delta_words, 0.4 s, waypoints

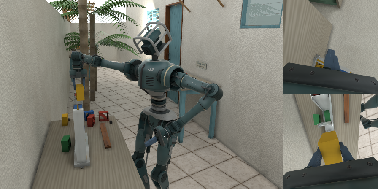R -418 375 1498, 0 100 1, 94 0 35, 48. L 32 636 1200, -85 34 -40, -31 -94 -14, 0. Base. Camera 865, 0 27 96, 100 0 0

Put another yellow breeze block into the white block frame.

R right 1 up 2 away 1 tipaway 0 close 10 L right 2 up 1 away 1 tipaway 0 B525520448
